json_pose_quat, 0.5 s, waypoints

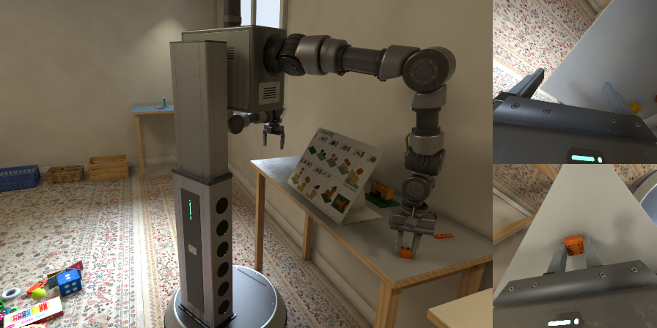R 101 -662 20, 0 0 -100, -39 92 0, 30. L 589 194 89, 0 0 -100, 0 -100 0, 110. Base. Camera -809 -823 551, 71 62 -32, 66 -75 1
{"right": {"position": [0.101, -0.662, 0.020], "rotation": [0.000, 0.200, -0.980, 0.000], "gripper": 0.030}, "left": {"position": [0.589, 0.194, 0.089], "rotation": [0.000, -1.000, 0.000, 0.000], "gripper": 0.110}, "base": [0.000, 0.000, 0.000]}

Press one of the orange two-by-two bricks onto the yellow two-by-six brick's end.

{"right": {"position": [0.146, -0.651, 0.056], "gripper": 0.000}, "left": {"position": [0.589, 0.194, 0.088]}}
